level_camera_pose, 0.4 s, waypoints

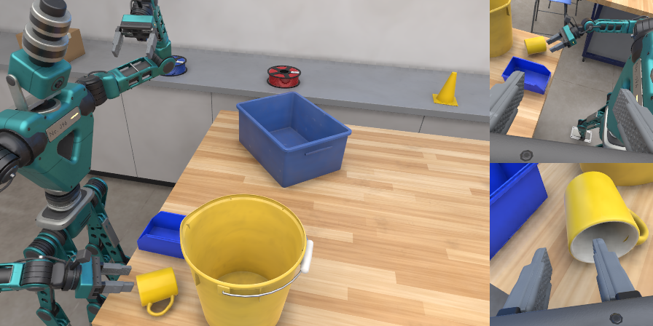R -299 814 615, 83 47 31, 36 0 -93, 45. L -332 375 1098, -9 54 -84, -99 0 10, 94. Camera 871, 1 58 82, 100 -1 0
R425703404583547531536500407045 L417594524491554416401500510094

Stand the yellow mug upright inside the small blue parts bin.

R434708407582547532537500407045
